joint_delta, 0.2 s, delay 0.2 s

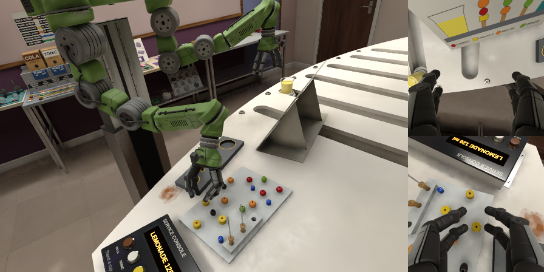R joints -14 -10 59 51 101 127 -45, 514 -230 64, 7 -54 -84, -99 -13 0, 32, tips 18 -24 147, 18 24 147, -18 23 146, -18 -24 146. L joints 34 -5 97 27 74 -164 114, 447 442 241, 0 0 -100, -28 -96 0, 126, tips 18 74 147, 18 -74 147, -18 -74 147, -18 74 147. Torso joints 822. Base. Camera 881 -604 595, -55 65 -52, 80 58 -14

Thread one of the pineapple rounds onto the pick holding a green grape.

R499502485503509487514500t500500500i500500500m500500500r500500500 B500500500
